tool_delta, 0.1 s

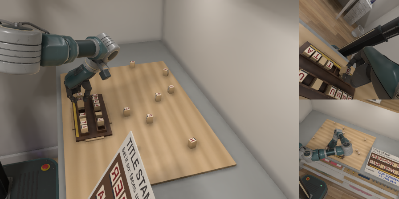R -241 560 785, -5 99 16, -96 0 -28, 9, tips 15 29 124, 16 61 126, 7 45 63, -10 42 56, -22 42 51. Base. Camera 643, 1 58 82, 100 -1 0

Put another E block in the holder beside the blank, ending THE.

R502500503500500502491t501515495i502486495m500500500r500500500l501500500 B500500500
